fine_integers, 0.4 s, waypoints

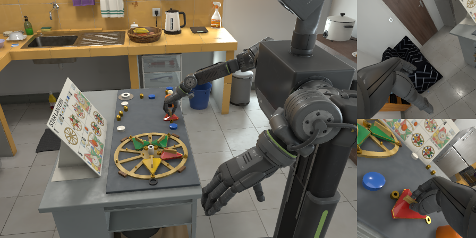R 393 -546 42, 6 0 -100, 100 1 6, 4, tips 13 31 104, 21 47 106, 5 48 105, -8 34 53, -17 33 47. L 357 430 427, 0 0 -100, -100 0 0, 81, tips 13 10 103, 18 -89 104, 3 -90 105, -11 -90 102, -24 -88 86. Base. Camera 496 800 830, -9 -85 -52, -99 11 0
39307,-54559,4214,21801,21980,724,357,1262,3137,10434,2059,4700,10569,530,4808,10475,-840,3354,5269,-1737,3274,4750,35749,43026,42657,22215,-22203,-25,8060,1270,1040,10329,1772,-8906,10425,334,-8954,10525,-1052,-9012,10210,-2364,-8788,8574,0,0,0

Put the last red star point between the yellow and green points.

39479,-54086,5868,21960,21814,764,0,1385,4391,10003,1898,4019,10334,498,4225,10192,-831,3345,4990,-1720,3275,4475,35719,43017,42669,22221,-22203,-6,8060,1265,1034,10330,1775,-8904,10425,334,-8954,10525,-1056,-9012,10210,-2367,-8788,8574,7,60,-5
